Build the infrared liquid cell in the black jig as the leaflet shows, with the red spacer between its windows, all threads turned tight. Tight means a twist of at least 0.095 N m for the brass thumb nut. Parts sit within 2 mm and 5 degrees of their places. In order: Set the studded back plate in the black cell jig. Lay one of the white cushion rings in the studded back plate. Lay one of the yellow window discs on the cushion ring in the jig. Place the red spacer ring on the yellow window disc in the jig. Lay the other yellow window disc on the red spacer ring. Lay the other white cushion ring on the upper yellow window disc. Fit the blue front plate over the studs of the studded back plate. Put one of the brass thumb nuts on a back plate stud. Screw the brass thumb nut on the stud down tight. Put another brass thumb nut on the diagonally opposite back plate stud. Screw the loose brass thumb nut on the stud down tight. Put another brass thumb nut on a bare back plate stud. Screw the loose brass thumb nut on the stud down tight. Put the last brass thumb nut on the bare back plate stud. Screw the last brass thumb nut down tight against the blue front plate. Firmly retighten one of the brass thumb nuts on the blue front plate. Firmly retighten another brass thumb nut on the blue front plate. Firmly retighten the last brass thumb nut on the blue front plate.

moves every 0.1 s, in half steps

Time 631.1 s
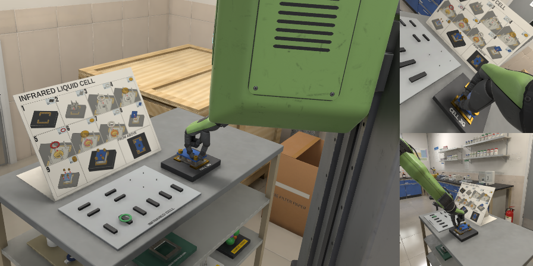C525 R509646528500600500406500535002t515534625i516559625m506544573r490540565e555540485

Rm500500497
Ri502484494m500500497r500500497
Rt503518494m500500497r500500497
Rm500500497
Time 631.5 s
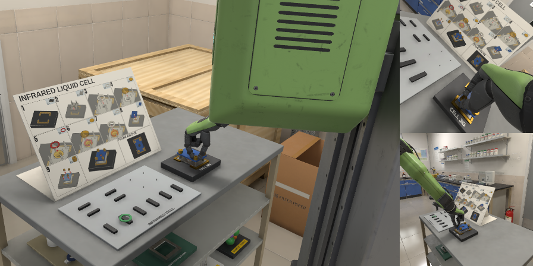C525 R509646528500600500406500535001t514535624i516559625m506544569r490540561e555540485

Rt504518494m500500497r500500497
hold
Rm500500497r500501497
hold
Rm500500497r500501498
hold
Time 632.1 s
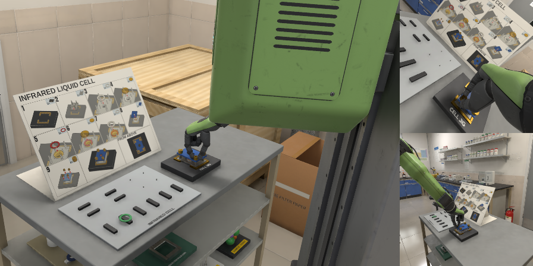C525 R509646528500600500406500535002t514535624i516559625m507544564r490541557e555540485

hold
Rt504518494m500501499r500501499
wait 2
Rt502515495i503486495m500500501r500500501
Rt500500499i501500499m500499502r500499502
Rt499495500i500505500m500499503r500499503
Rt496496500i502504500
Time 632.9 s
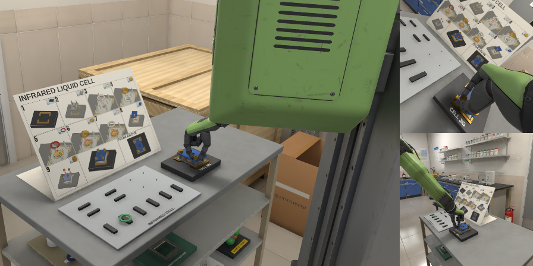C525 R509646528500600500406500535006t514532624i516562625m507544565r490541558e555540485

Rt492500500i507501500m500500503r500500502
Rt489504500i510496500r500500502
Rt491506500i509494500m500500502
Rt498508500i503492499
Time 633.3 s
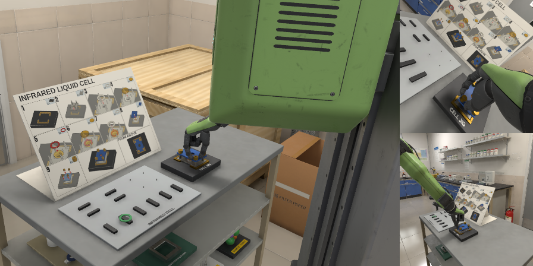C525 R509646528500600500406500535001t502536625i527559625m507544568r490541560e555540485

Rt507512499i497488497m500500501r500499501
Rt513516497i493484495m500500501
Rt515510498i494489496r500500501
Rm500500501r500500501
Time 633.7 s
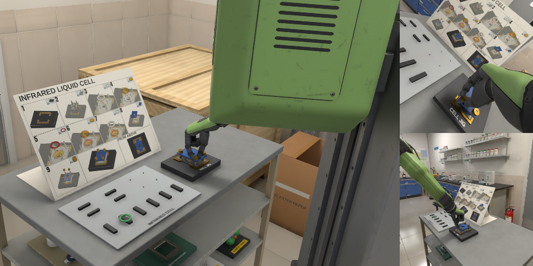C525 R509646528500600500406500535000t505540624i523555625m507544569r490541561e555540485

Rt515510498
Rt516512496
Rt516513495i497488494
Rt516515495i497487494
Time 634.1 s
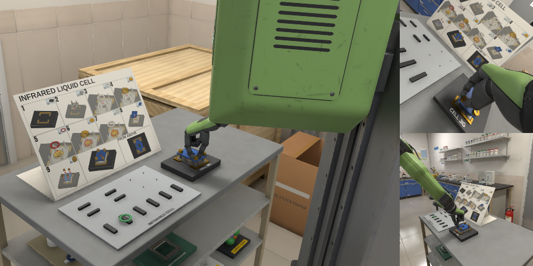C525 R509646528500600500406500535000t506539624i520557625m507544570r490541562e555540485

Rt516515494
hold
Rt513516494
Rt508496501i498502500
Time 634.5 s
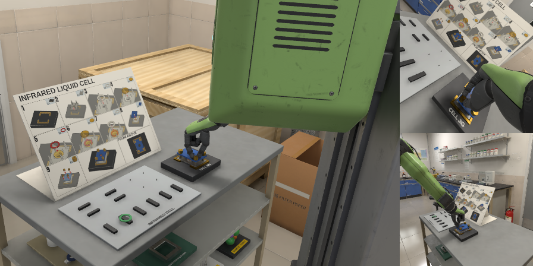C525 R509646528500600500406500535000t507539623i518557625m507544570r490541562e555540485

Rt508493501i497505500
Rt508492501i497506500m500500501
Rt503495501i500504500
Rt495499500i506501500
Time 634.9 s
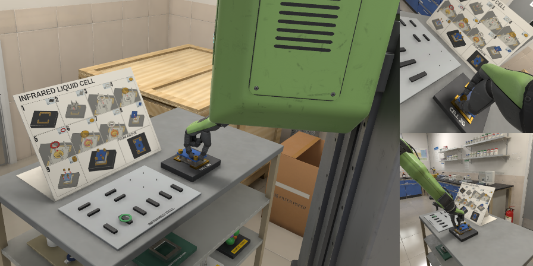C525 R509646528500600500406500535008t514531625i516563625m507544571r490541562e555540485

Rt489503500i510497500
Rt489506500i511494500r500500501
Rt493507500i506493499
Rt503510499i499490498
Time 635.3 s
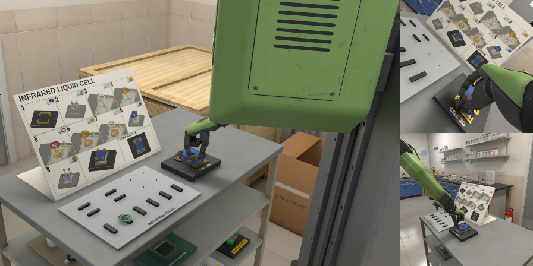C525 R509646528500600500406500535000t503537625i527557625m507544571r490541563e555540485

Rt511515497i494486495
Rt514516496i494484494
Rt515509498i496489496
Rt515509498i496490496
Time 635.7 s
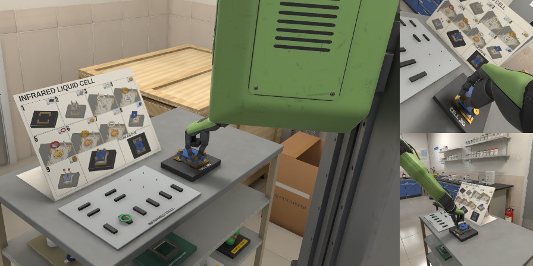C525 R509646528500600500406500535000t506540624i525554625m507544571r490541563e555540485

Rt514510497i495489495
Rt514512496i495487494
Rt515514495
Rt515515494i497486493
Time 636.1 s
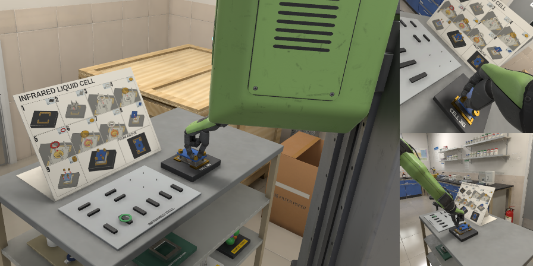C525 R509646528500600500406500535000t506539624i520556625m507544571r490541563e555540485

Rt515516494
hold
Rt513516494
Rt507495501i499503500
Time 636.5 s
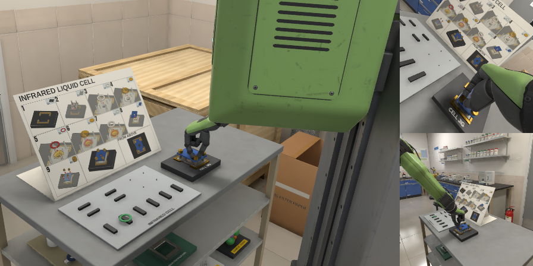C525 R509646528500600500406500535000t508539623i516558625m507544571r490541563e555540485

Rt508492501i499506500
Rt506492501i499506500
Rt499497500i503503500
Rt491501500i508499500
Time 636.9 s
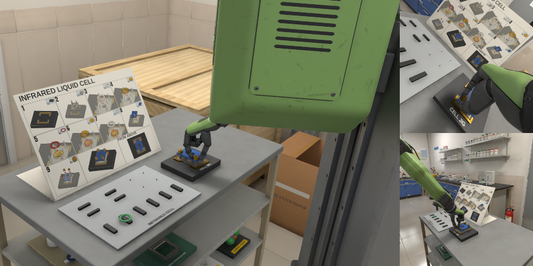C525 R509646528500600500406500535008t512531624i517563625m507544571r490541563e555540485

Rt488505500i511495500
Rt492507500i509494500
Rt499509500i502492499
Rt508513499i496487497
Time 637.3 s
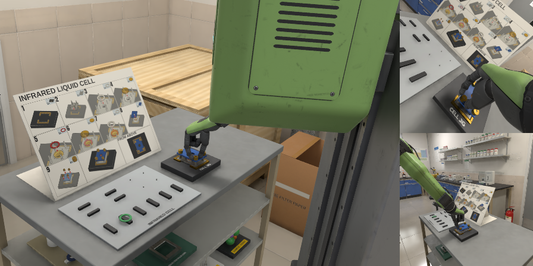C525 R509646528500600500406500535000t504539625i526556625m507544571r490541563e555540485

Rt513516497i493484494
Rt515509498i495489496
Rt515509498
Rt515510497
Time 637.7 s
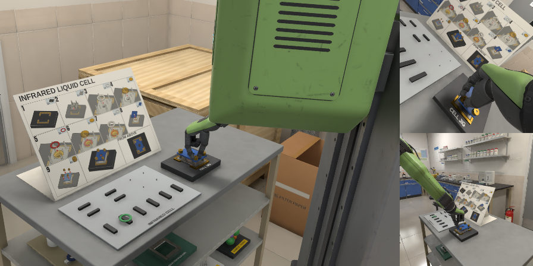C525 R509646528500600500406500535000t506539625i523555625m507544571r490541563e555540485

Rt515512496i497488495
Rt514513495i496487494
Rt515514494i496486493
Rt515515494
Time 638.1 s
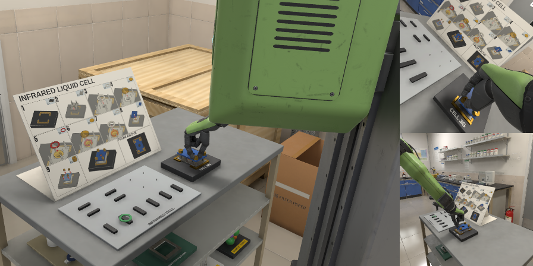C525 R509646528500600500406500535000t505538623i519556625m507544571r490541563e555540485

Rt516517494i499486494
hold
Rt507496501i498503500
Rt507493501i498505500
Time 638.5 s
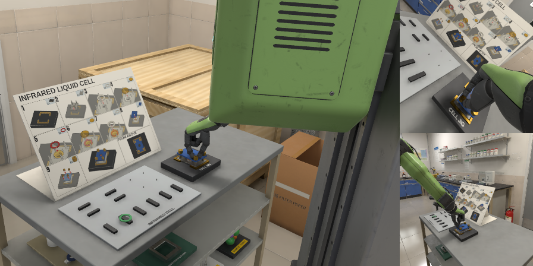C525 R509646528500600500406500535000t509537624i516559625m507544571r490541563e555540485

Rt507492501i498506500
Rt502496500i501504500
Rt494500500i507501500
Rt489504500i511497500
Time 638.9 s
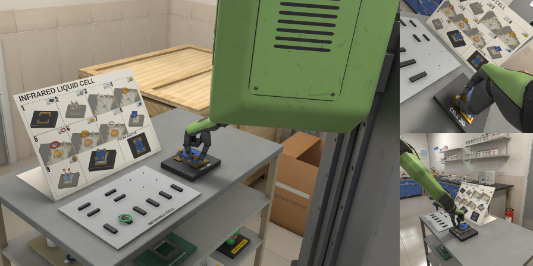C525 R509646528500600500406500535007t511531624i520563625m507544571r490541563e555540485

Rt489506500i511494500
Rt495508500i505493499
Rt505511499i498489498
Rt512515498i493485495
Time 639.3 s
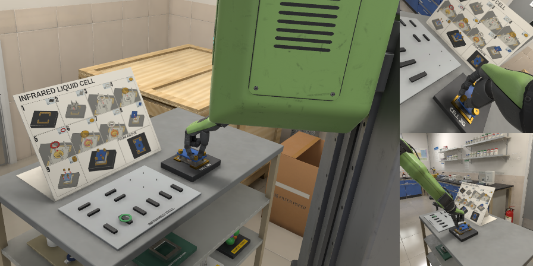C525 R509646528500600500406500535000t505540624i526554625m507544571r490541563e555540485

Rt513515496i493484494
Rt514509498i495490496
Rt515510498
Rt516511497i499490496
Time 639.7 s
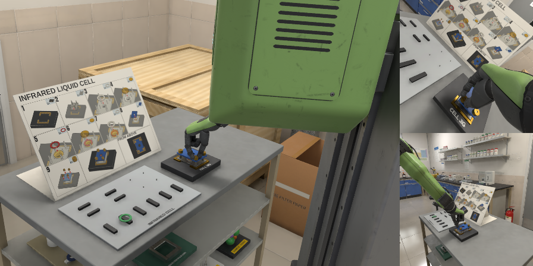C525 R509646528500600500406500535000t505539624i522555625m507544571r490541563e555540485

Rt515512496i498489495
Rt515513496
Rt515514495i497487494
hold
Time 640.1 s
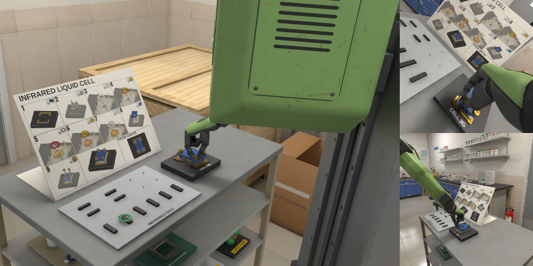C525 R509646528500600500406500535000t505539624i520555625m507544571r490541563e555540485

Rt516515495
Ri499487494
Rt507495501i498506500
Rt506493501i499508500
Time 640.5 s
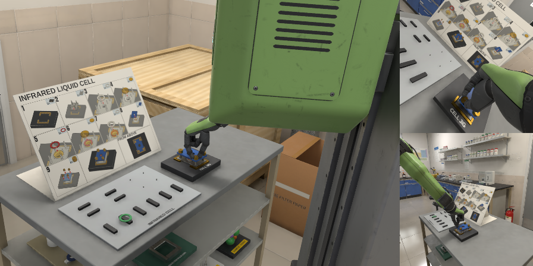C525 R509646528500600500406500535000t506536624i519559625m507544571r490541563e555540485

Ri501507501
Rt499498500i504502500
Rt494502500i507498500
Rt492505500i508495500
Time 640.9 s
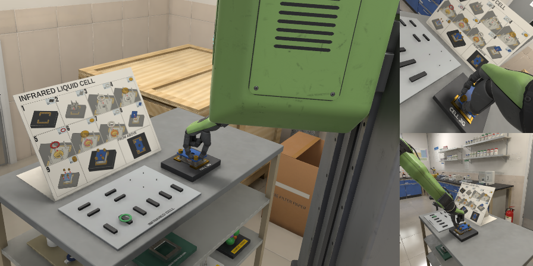C525 R509646528500600500406500535005t506533624i524561625m507544571r490541563e555540485

Rt495506500i505494500
R500500500t502509500i499492499
Rt510513498i494487496
Rt514516497i493484494
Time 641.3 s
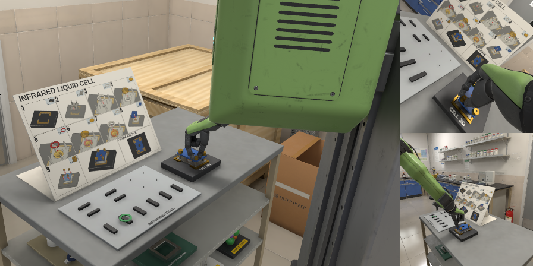C525 R509646528500600500406500535000t505541624i525554625m507544571r490541563e555540485

Rt515509498i496490496
Ri497490496
Rt515510498
Rt514511497
Rt514512497i497489495
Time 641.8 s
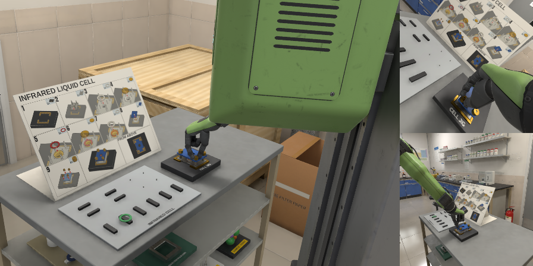C525 R509646528500600500406500535000t506539625i523555625m507544571r490541563e555540485

Rt514513496i496488495
hold
Rt515514495
hold
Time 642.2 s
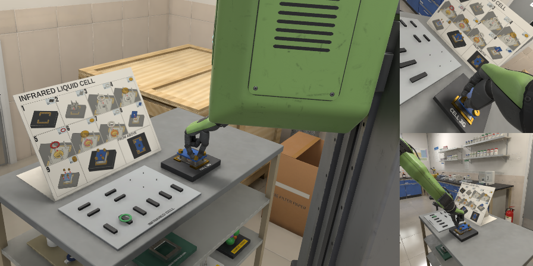C525 R509646528500600500406500535000t505538624i520556625m507544571r490541563e555540485

Rt505497501i501503500
Rt503495501i502506500
Rt502494501i502506500
Rt500497500i503503500
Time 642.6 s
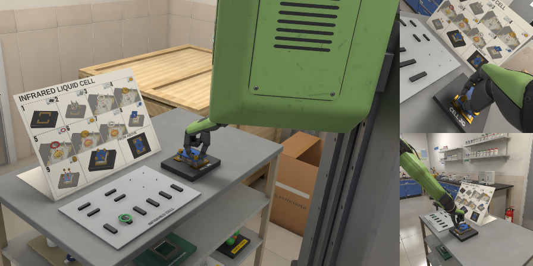C525 R509646528500600500406500535004t507533625i522561625m507544571r490541563e555540485

Rt496501500i504499500
Rt495504500i505497500
Rt495504500i504496500
Rt501506500i501494499
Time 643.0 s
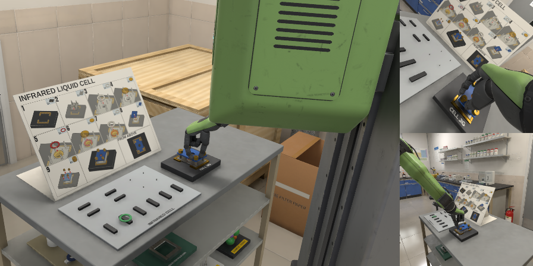C525 R509646528500600500406500535000t501536625i527558625m507544571r490541563e555540485

Rt508511499i496489497
Rt514515497i493484494
Rt516510498i495489496
Ri496490496
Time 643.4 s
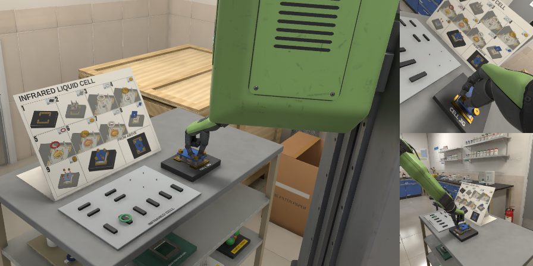C525 R509646528500600500406500535000t506540625i524554625m507544571r490541563e555540485

Ri497491496
Ri497490496
Ri497490496
Rt514511497
hold
Rt514512497
Rt514512497
Rt501499500i500502500
Rt499497500i501504500
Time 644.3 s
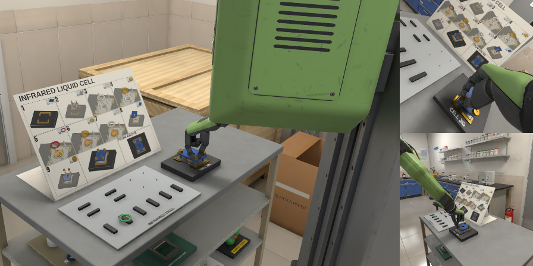C525 R509646528500600500406500535000t506539624i523556625m507544571r490541563e555540485

Rt499495500i503505500
Rt499497500i503503500
Rt498499500i503501500
Rt497502500i502498500
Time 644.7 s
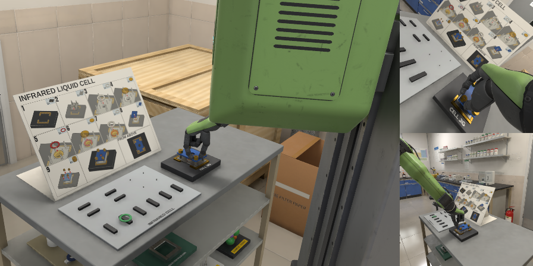C525 R509646528500600500406500535002t504535624i526560625m507544571r490541563e555540485

Ri502498500
Rt500504500i501496500
Rt506508499i497492498
Rt512513498i494486495
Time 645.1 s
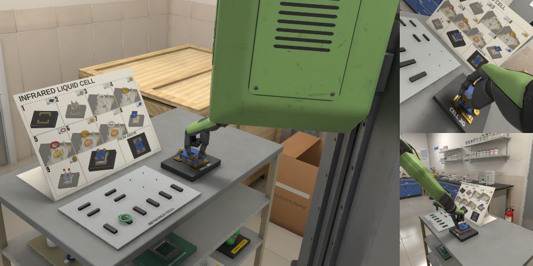C525 R509646528500600500406500535000t503539624i527555625m507544571r490541563e555540485

Rt514515497i493484494
Rt514509499i495490497
Rt514509499
Ri498491496
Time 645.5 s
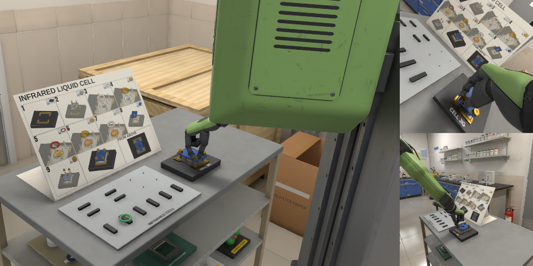C525 R509646528500600500406500535000t506539625i523555626m507544571r490541563e555540485

hold
hold
Rt514510498
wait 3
Rt509512497i498489495
Rt502504499i501497498
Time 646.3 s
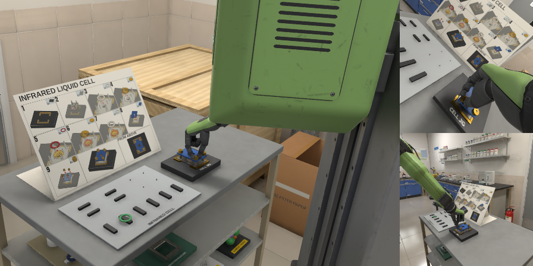C525 R509646528500600500406500535000t506540624i524555625m507544571r490541563e555540485

Rt496497500i503503500
Rt497496500i502505500
Rt501494500i499506500
Rt507493500i494506500
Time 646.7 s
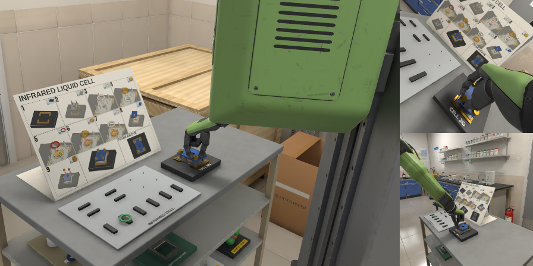C525 R509646528500600500406500535002t504536624i525560625m507544571r490541563e555540485

Rt510494500i491505500
Rt499500500i501500500
Rt500501500i501499500m500500501r500500501
Rt504499500i497500501m500499503r500500503
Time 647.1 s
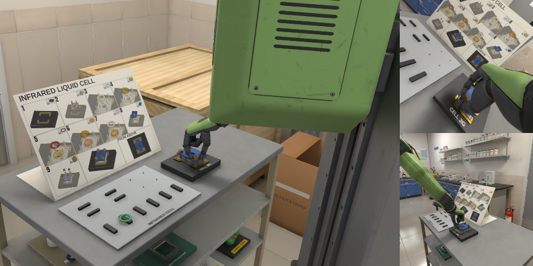C525 R509646528500600500406500535005t508533624i522562625m507544571r490541563e555540485

Rt507497500i494502501m500499504
Rt505507500i494500500
Rt502506500i498495500
Rt501506500
